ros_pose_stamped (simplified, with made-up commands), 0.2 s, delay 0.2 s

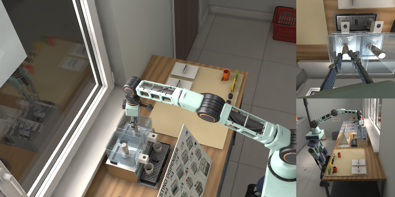R 743 -24 229, 10 0 -99, -25 97 -3, 29. Base. Camera 203 870 1583, 30 -59 -75, -93 -36 -8
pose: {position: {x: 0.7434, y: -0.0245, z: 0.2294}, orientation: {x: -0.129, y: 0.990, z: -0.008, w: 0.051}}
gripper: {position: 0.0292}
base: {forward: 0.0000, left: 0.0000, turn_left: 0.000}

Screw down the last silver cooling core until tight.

pose: {position: {x: 0.7435, y: -0.0245, z: 0.2295}, orientation: {x: -0.038, y: 0.998, z: -0.004, w: 0.050}}
gripper: {position: 0.0245}
